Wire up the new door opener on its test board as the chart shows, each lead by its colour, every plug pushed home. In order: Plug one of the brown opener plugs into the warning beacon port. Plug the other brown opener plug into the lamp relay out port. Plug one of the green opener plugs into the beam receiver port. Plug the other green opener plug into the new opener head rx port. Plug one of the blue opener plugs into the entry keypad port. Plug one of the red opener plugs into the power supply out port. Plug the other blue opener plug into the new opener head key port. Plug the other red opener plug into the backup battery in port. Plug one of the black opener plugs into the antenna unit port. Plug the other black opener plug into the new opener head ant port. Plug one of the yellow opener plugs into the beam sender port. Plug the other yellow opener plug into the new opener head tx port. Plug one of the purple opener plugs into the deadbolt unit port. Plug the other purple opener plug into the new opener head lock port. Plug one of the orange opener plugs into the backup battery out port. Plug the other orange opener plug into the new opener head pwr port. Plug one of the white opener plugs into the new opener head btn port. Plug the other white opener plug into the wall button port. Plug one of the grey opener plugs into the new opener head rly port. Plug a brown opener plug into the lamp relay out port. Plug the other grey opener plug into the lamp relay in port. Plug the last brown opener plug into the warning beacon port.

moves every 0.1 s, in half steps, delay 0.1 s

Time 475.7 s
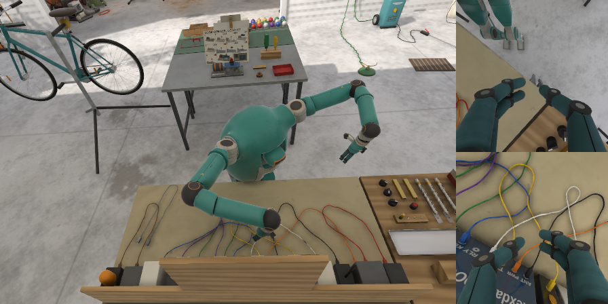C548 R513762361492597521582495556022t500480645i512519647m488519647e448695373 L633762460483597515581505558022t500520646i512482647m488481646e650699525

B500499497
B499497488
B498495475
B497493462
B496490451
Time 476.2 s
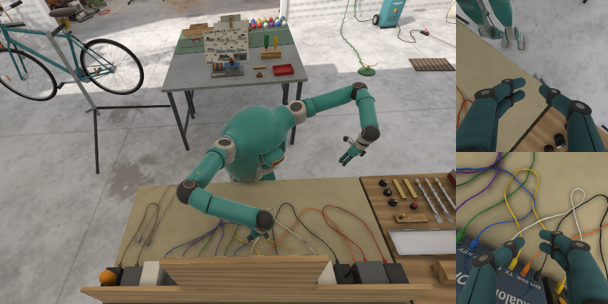C548 R502762361493597522586495550022t500480645i512519647m488519647e438695378 L628762452484597516585505552022t500520646i512482647m488481646e650699515

B496488442
B495487434
B494486430
R499500502500498500500 B494485427
B494485426
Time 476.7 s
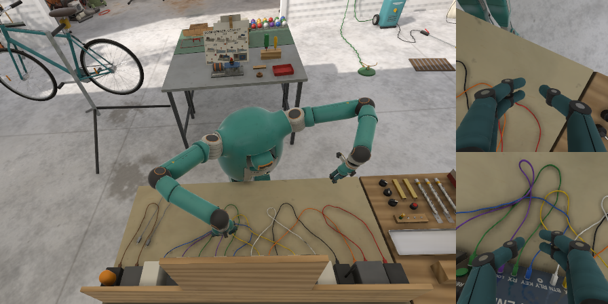C548 R462762367499597523596495527022t500480645i512519647m488519647e404695400 L607762423489597520596505529022t500520646i512482647m488481646e644699479

R500500500 B494486428
B494487433
B495488440
B496490449
B497492460
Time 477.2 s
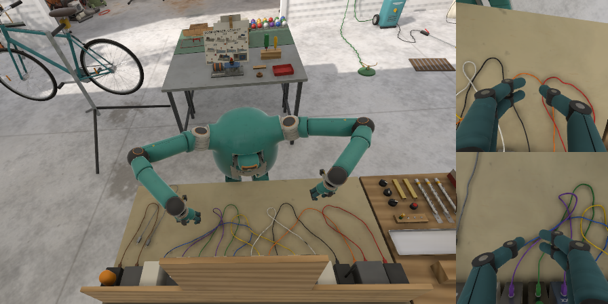C548 R425762383505597522600494503022t500480645i512519647m488519647e378695429 L580762402494597522600505505022t500520646i512482647m488481646e629699447

B498494472
B499497484
hold
hold
hold
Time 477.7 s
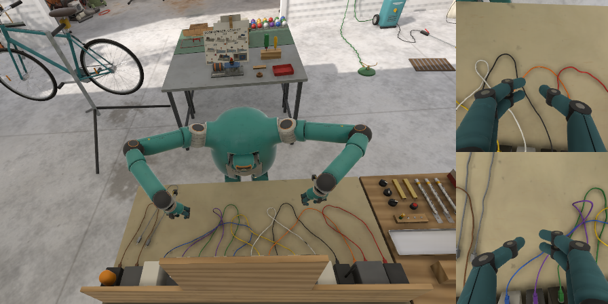C548 R418762388506597522600495498022t500480645i512519647m488519647e373695436 L573762398496597522600505499022t500520646i512482647m488481646e625699440

hold
hold
R478506494496504500500
R452512485490510500500
R424520477484514500500
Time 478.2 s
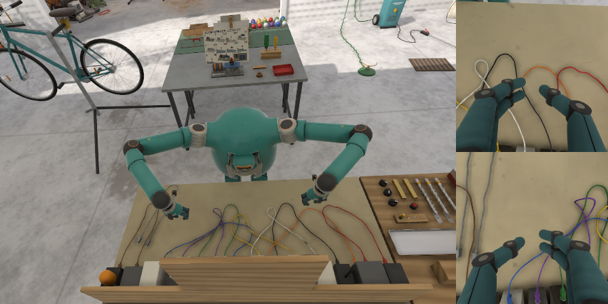C548 R413763386506598519600495494022t500480645i512519647m488519647e371695439 L573762398495597522600505499022t500520646i512482647m488481646e625699440

R404524472480518502500
R394528470478520504500
R389528468476520504500
R391528468476520504500
R400526472480520506500
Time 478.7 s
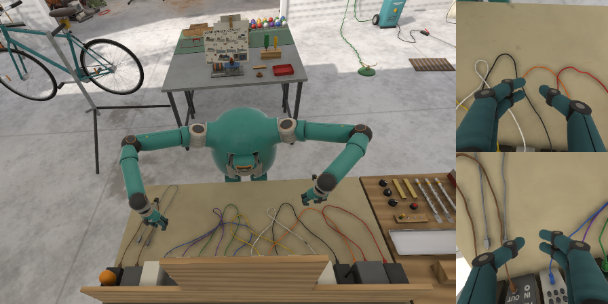C548 R384771377505600497597494477022t500480645i512519647m488519647e364699451 L573762398495597522600505499022t500520646i512482647m488481646e625699440

R422520477484516506500e494502516
R448514483488510504500e498496510
R474506490
R492502498
hold
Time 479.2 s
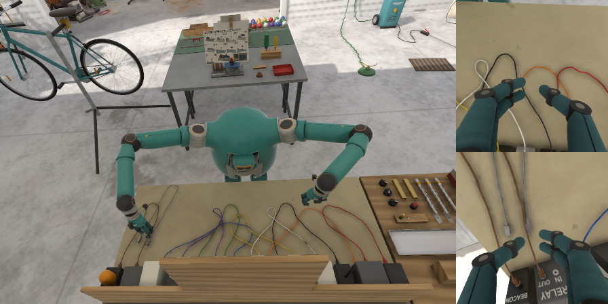C548 R371774373502599488595495470022t500480645i512519647m488519647e363699453 L573762398496597522600505499022t500520646i512482647m488481646e625699440

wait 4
R502500500
hold
hold
hold
R496528498
R494556496
R492568496
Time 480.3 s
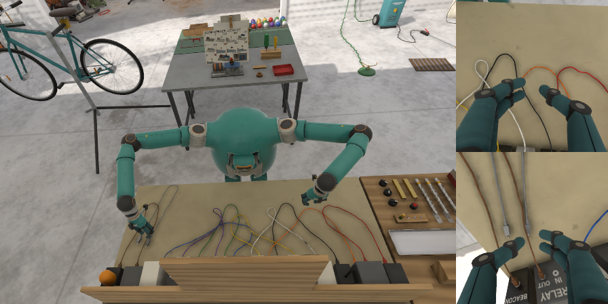C548 R371779373502599489595495470022t500480645i512519647m488519647e364701451 L573762398496597522600505499022t500520646i512482647m488481646e625699440

R492564496
R496556498
R500546500
R498526500
hold
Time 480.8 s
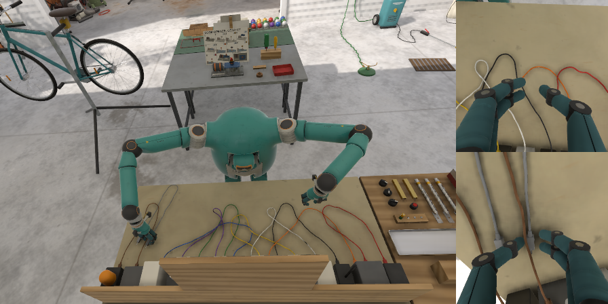C548 R370793372502599489595495470022t500480645i512519647m488519647e364705447 L573762398496597522600505499022t500520646i512482647m488481646e625699440

hold
Rt500503501i500495500m500496500
Rt500504501m500495500
R502504500i500494500m500495500
R504506500500498498500t500505500i500494500m500495500
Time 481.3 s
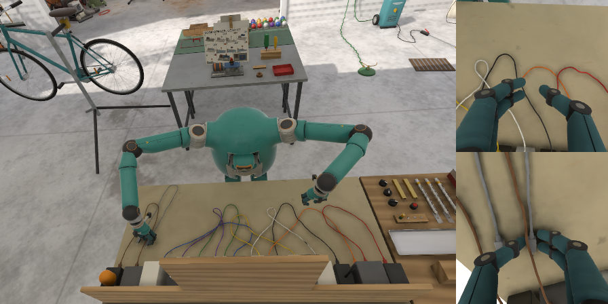C548 R369793373501599488595495470015t500483646i512515647m488515647e364705448 L573762398496597522600505499022t500520646i512482647m488481646e625699440

R504506500t500506500i500494500m500495500
Rt500506500i500494500m500495500
Rt500501500i500494500m500499500
Rt500504499i500497499m500497499
Rt500509496i500495497m500494497
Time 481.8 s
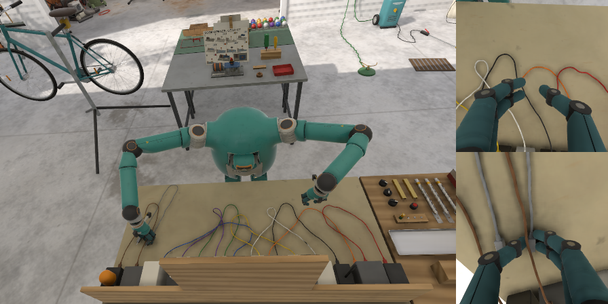C548 R370793372502599488595495470009t500485646i512509648m488512647e364705448 L573762398495597522600505499022t500520646i512482647m488481646e625699440

Rt500514494i500492496m500490496
R502506500t500515493i500490495m500489495
Rm500489496
Rt500514494
hold
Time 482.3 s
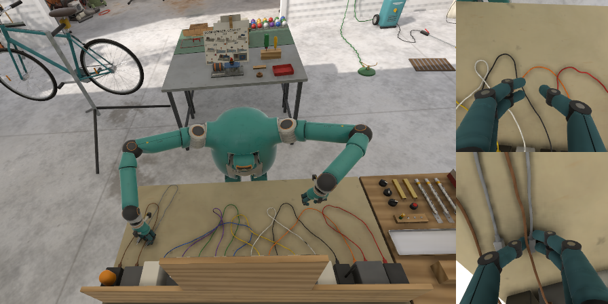C548 R370793372502599488595495470006t500487645i512509646m488511647e364705448 L573762398496597522600505499022t500520646i512482647m488481646e625699440

hold
R502480500t500519491i500486494m500485494
R506454500t500521490i500484493m500483493
R520440498
R542440495i500484492m500483492
R576452491498498500500t500516493i500488495m500487495
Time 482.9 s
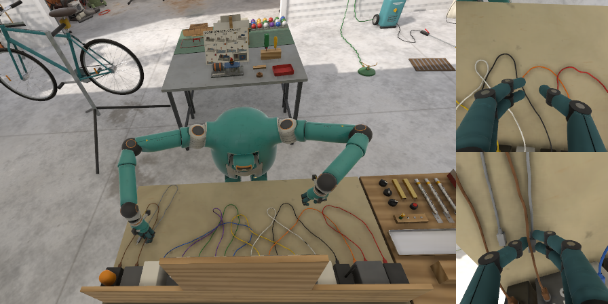C548 R373784372502599488595495471005t500488645i512509647m488512647e364702450 L573762398496597522600505499022t500520646i512482647m488481646e625699440

R604464486498496500500t500515494e516484478
R618468486498496502500t500515493e517484464
R620470486498496500500e521486456
R622476488500496500500e529490448
R622474484498496500500e535490443
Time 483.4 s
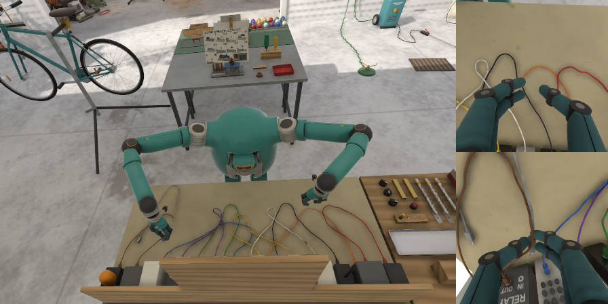C548 R402774368502599486596495474006t500488645i512509647m488512647e369698440 L573762398496597522600505499022t500520646i512482647m488481646e625699440

R626480484498496500500e543490437
R626488486498496500500e551492433
R626494484498496500500e559494431
R624500484498496498500e567496431
R624506484498496498500
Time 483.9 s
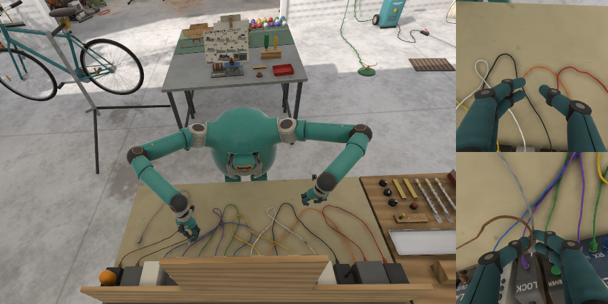C548 R437770364501599484597495477006t500487645i512509647m488512647e385696421 L573762398496597522600505499022t500520646i512482647m488481646e625699440

R626512484496496500500t500518492i500487494m500486494
R636514486496496498500t500523490i500487494m500486494
R632516484498496500500t500525488i500487493m500485493e599508440
R626520482498496500500e603510448
R620520480496496498500m500486493e599516456
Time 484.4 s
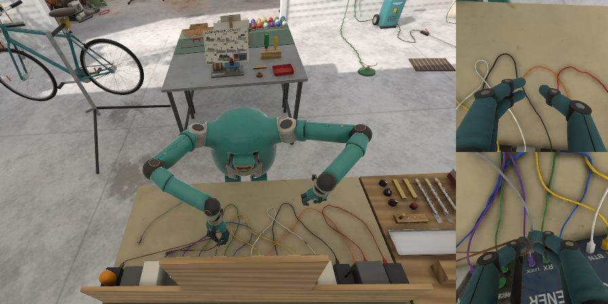C548 R470775359502598483598495481005t500485646i512506646m488509646e410699405 L573762398496597522600505499022t500520646i512482647m488481646e625699440

R588524471
R553530463
R527524458
R509524460t500519490i500487494m500485493
R502516476t500516493i500490496m500488495
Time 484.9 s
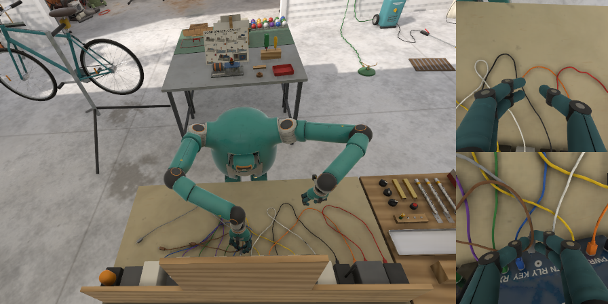C548 R488781350502598481598495482005t500487645i512507646m488511647e426706399 L573762398496597522600505499022t500520646i512482647m488481646e625699440

hold
R500498498498500500500
hold
R500500500
hold
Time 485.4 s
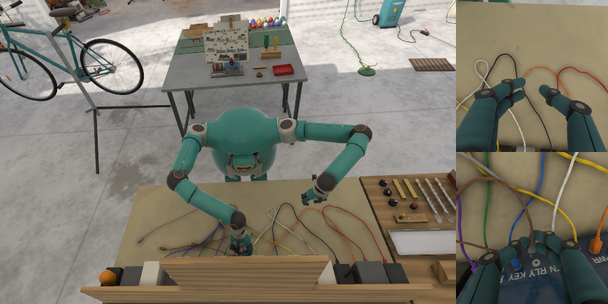C548 R488782348502598480598494483005t500487645i512508646m488511647e426706399 L573762398496597522600505499022t500520646i512482647m488481646e625699440

hold
hold
R500500498500498500500
R498500490506486500500
R496498484514474500500
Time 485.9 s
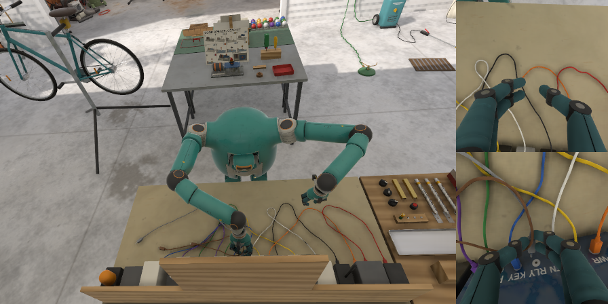C548 R488782348502598481599495485005t500487645i512508646m488511647e426707398 L573762398496597522600505499022t500520646i512482647m488481646e625699440

R496498480518470500500
R496498480516474500500
R498500482508484500500
R500502484
R500502488
